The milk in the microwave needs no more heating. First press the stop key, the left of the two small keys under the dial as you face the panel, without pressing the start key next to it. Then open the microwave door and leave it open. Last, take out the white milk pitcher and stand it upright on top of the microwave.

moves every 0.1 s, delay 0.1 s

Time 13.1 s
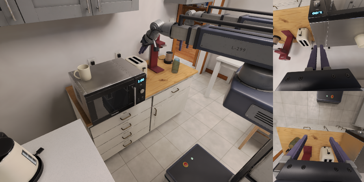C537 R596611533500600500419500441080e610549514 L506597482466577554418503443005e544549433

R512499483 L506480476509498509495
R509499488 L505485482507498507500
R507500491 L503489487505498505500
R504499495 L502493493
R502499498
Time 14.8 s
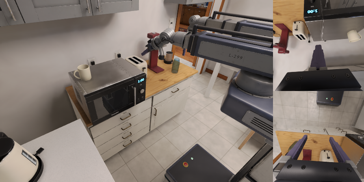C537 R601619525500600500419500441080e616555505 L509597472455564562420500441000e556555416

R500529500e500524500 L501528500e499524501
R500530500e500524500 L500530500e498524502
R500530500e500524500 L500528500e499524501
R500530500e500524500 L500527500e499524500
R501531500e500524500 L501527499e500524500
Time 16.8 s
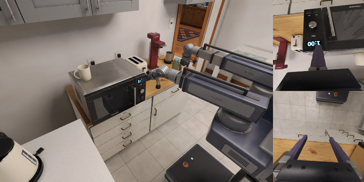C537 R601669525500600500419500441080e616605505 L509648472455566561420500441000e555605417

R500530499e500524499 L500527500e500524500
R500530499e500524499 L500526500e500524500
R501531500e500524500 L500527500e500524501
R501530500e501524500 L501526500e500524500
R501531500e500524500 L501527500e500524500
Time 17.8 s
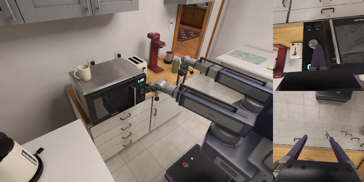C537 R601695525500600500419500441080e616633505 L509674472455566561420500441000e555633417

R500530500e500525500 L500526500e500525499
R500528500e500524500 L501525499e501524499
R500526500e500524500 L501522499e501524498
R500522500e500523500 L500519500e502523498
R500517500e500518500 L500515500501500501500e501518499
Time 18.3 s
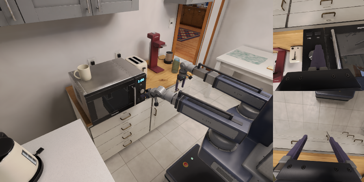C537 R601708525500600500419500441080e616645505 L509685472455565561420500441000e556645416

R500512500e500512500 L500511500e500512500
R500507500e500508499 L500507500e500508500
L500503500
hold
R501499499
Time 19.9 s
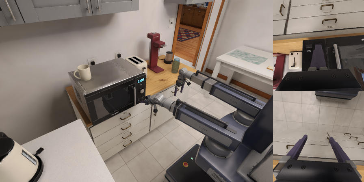C537 R601722525500600500419500441080e616659505 L509701472455565561420500441000e556659417

R500515500e500516500 L501513500e502516498
hold
hold
hold
hold
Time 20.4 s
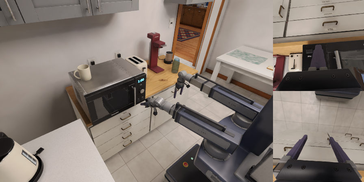C537 R601728525500600500419500441080e616665505 L509705472454564562420500441000e556665416

hold
L499499501
L498499502
L497499504
L496499504
L496499505
L497499504
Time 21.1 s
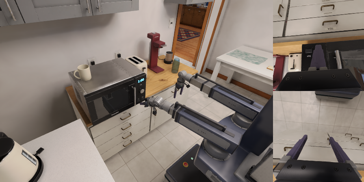C537 R601728525500600500419500441080e616665505 L507705473454564562420500441000e555665418

L497499504
L497499504
L497499505
L497499505
L497499504
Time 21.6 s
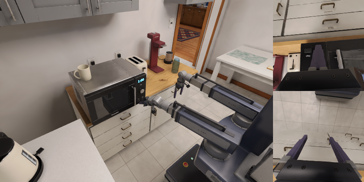C537 R601728525500600500419500441080e616665505 L506705475454564562420500441000e553665420

L497499504
L497499504
L497499505
L497499504
L497499504
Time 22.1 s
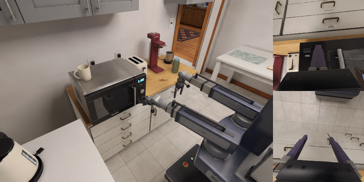C537 R601728525500600500419500441080e616665505 L504705478454564562420500441000e551665422

L498499503
L498499503
L497499504
L500499500
hold
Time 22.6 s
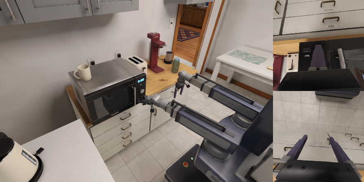C537 R601728525500600500419500441080e616665505 L504705478455564562420500441000e551665423

hold
hold
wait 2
L507499493500501500500
L513500484499501500500
L511508474496500497500
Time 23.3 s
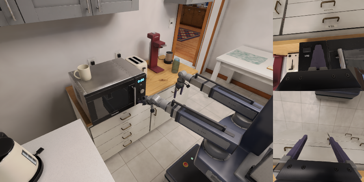C537 R601728525500600500419500441080e616665505 L505705477455564562419500441000e553665420

L504516469491498494522
L498523470488498490500
L496526473486498489534
L494525476485498488500
L494523478485497489540
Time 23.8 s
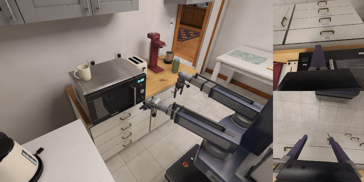C537 R601728525500600500419500441080e616665505 L506715463463579549421500439003e548665417

L493518481487497490534
L494514485489498492528
L494509489492498494500
L496506492494498496500
L498503496497499497500
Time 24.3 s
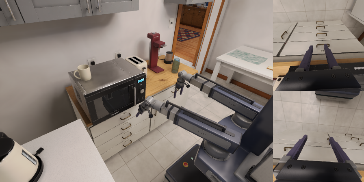C537 R601728525500600500419500441080e616665505 L503722456473591533423500436044e540665420

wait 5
L501499500
hold
hold
hold
R500498500 L500498500
R500494500e500495500 L500494500e501495500
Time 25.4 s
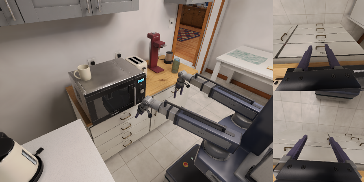C537 R601728525500600500419500441080e616665505 L503723455475592530423500436045e538665421

R500488500e500489500 L500488500e501489500
R500482500e500483500 L500482500e501483500
R501477500e500479500 L500476500e502479499
R501472500e500476500 L500471500e503476498
R501468500e500475500 L501468500e504475497
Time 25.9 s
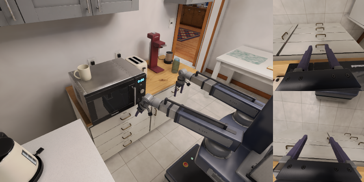C537 R601721525500600500419500441080e616656505 L503716455475592530423500436045e539656421

R500469500e500476500 L501469500e503476497
R500468500e500476500 L500469500e502476498
R500469500e500476500 L500470500e501476499
R500467500e500476500 L500469500e502476499
R500468500e500476500 L500469500e502476499
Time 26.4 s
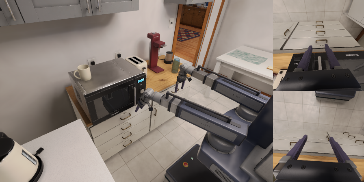C537 R601708525500600500419500441080e616644505 L503703455474591531423500436045e539644420

R500468500e500476500 L500470500e501476499
R500469499e500476500 L500471499e501476500
R500468499e500476500 L500470499e501476499
R500468500e500476500 L500469500e502476499
R501468500e500476500 L501469500e502476499
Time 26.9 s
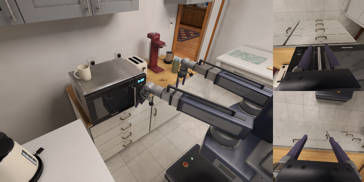C537 R601697525500600500419500441080e616634505 L503691455474591531423500436045e539634420

R501469500e500476500 L501470500e501476500
R501468500e500476500 L500470500e501476500
R500469500e500476500 L500471500e500476500
R500471500e500476500 L500472500e500476501
R500475500e500476500 L500476500e498476502
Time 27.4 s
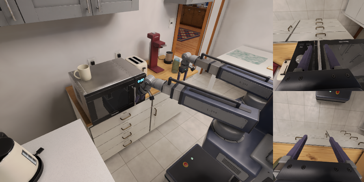C537 R601684525500600500419500441080e616621505 L503679455474591531423500436045e539621420

R500481500e500482500 L500482500e499482502
R500490500
L501497500
hold
hold
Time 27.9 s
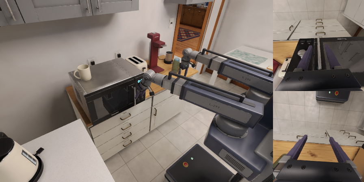C537 R601677525500600500419500441080e616614505 L503672455475592530423500436045e538614421

L500499500500500500497
L497499503500500500497
L493499508
L488499514500500501495
L485499518500500501494
L485499518
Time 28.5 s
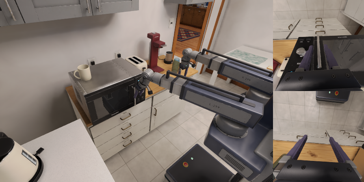C537 R601677525500600500419500441080e616614505 L499672458475592530423500436036e536614424

L486499516
L490499512
L493499508
L497499504
hold
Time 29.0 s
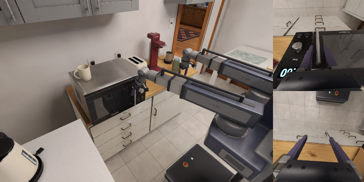C537 R601677525500600500419500441080e616614505 L494672465474592530423500436036e530614430

L500499500500500500464
hold
L500499500
hold
hold
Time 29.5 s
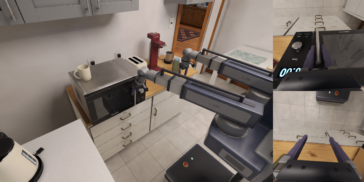C537 R601677525500600500419500441080e616614505 L494672465474592530423500436020e529614431

hold
hold
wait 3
L501499496
L503499492500502500500
L507499485500504500500
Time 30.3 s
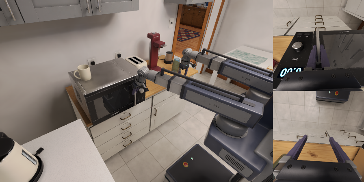C537 R601677525500600500419500441080e616614505 L494672464475592530423500436012e530614430

L510499479500506500500
L513499472500508500500
L514499467500510500500
L515499461500511500500
L514499455500513500500
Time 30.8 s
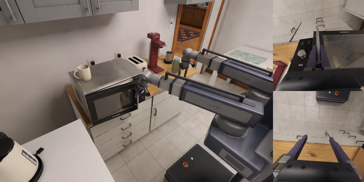C537 R601677525500600500419500441080e616614505 L500672453479592533415500447012e533614420

L513499449500515500500
L511499445500516500500
L508499443499516500500
L505499442499516500500
L500499443499516500500
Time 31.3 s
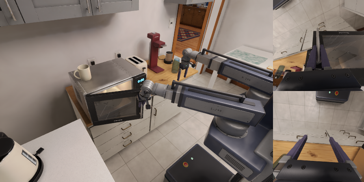C537 R601677525500600500419500441080e616614505 L507672425490592538403500474012e537614393

L497499444500516500500
L493499444500516500500
L490500444500516500500
L486500445499516500500
L483500446499516500500
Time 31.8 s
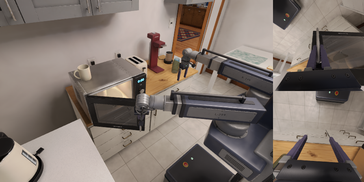C537 R601677525500600500419500441080e616614505 L505672400500592540400500499012e531614375

L480500448499516500500
L477500449500516500500
L473500451500516500500
L470500451500516500500
L468500455500515501500
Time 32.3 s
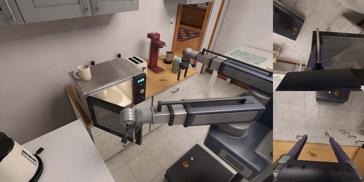C537 R601677525500600500419500441080e616614505 L495672375511592538404500527012e515614356

L468500460500515501500
L469500465500514501500
L470500470500512501500
L473500476500509501500
L475500479500508501500
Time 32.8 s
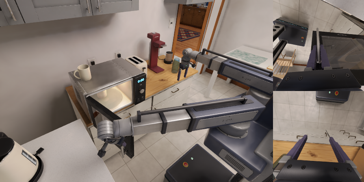C537 R601677525500600500419500441080e616614505 L479672355520592534414500551012e491614339

L480500484500507500500
L483500487500505500524
L487500491500503501500
L491500494500502501500
L495500497
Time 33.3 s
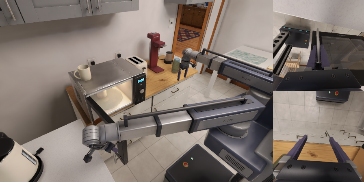C537 R601677525500600500419500441080e616614505 L472672350523592532419500559012e482614335

hold
hold
hold
L501498501500500500500
hold
